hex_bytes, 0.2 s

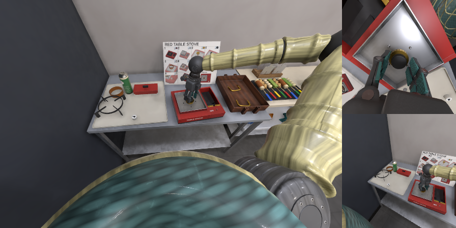R 132 548 561, -1 100 0, -73 0 -68, 52. Head -17 53. Camera 655, 0 80 61, 100 0 0

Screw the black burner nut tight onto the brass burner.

8008008007FB80458CB41800800
